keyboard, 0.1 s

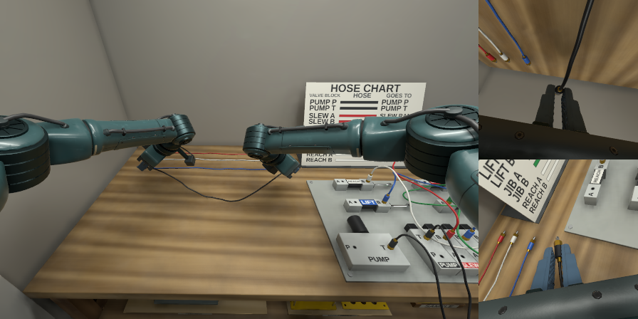R 160 370 501, 57 68 46, 51 14 -85, 11. L -292 373 517, -69 68 23, -27 4 -96, 11. Base. Head 0 34. Camera 1345, 0 56 83, 100 0 0

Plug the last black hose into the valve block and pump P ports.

R> d8 r10 s9 i1 e2 j3 x11 L> d18 r10 s8 q1 l2 x11
